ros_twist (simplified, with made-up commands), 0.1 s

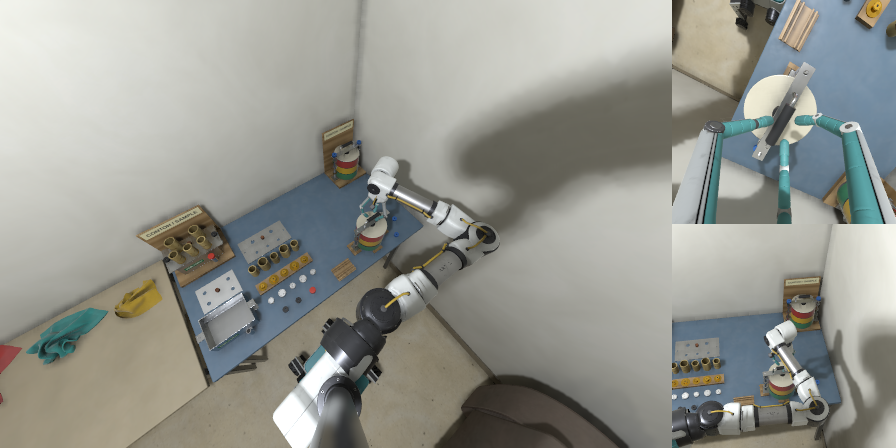R 305 -590 228, 1 1 -100, 98 -19 1, 38, tips 0 -25 200, 22 13 200, -22 13 200. Base. Head -46 59. Camera 34 -61 1106, 36 -37 -86, -72 -69 0

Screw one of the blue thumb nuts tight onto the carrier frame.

twist: {linear: {x: -0.022, y: 0.003, z: -0.001}, angular: {x: 0.00, y: 0.00, z: 0.00}}
gripper: {position: 0.038}
thumb: {thumb_x: 0.000, thumb_y: 0.000, thumb_z: 0.000}
index: {index_x: 0.000, index_y: 0.000, index_z: 0.000}
middle: {middle_x: 0.000, middle_y: 0.000, middle_z: 0.000}
cmd_vel: {linear: {x: 0.000, y: 0.000}, angular: {z: 0.00}}
head: {pan: 0.00, tilt: 0.00}
